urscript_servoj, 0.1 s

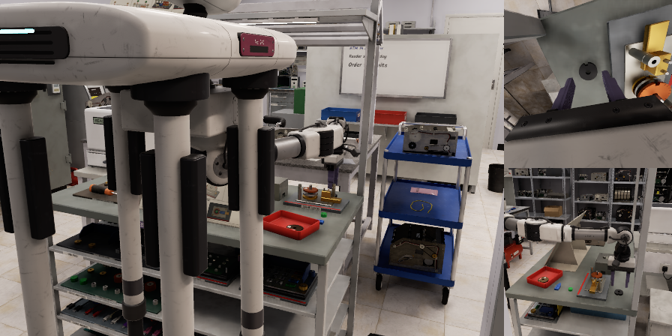R joints 33 91 -92 43 92 -89 101, 922 -141 51, 0 -1 -100, -100 2 0, 51. Torso joints 655. Base. Camera -632 -476 514, 89 38 -25, 40 -92 1
servoj([0.5771, 1.5861, -1.6136, 0.7501, 1.6061, -1.5515, 1.7665])
rq_move(137)
set_torso([0.655])
set_base([0.000, 0.000, 0.0000])

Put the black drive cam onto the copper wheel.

servoj([0.5727, 1.5759, -1.6143, 0.7437, 1.6000, -1.5435, 1.7647])
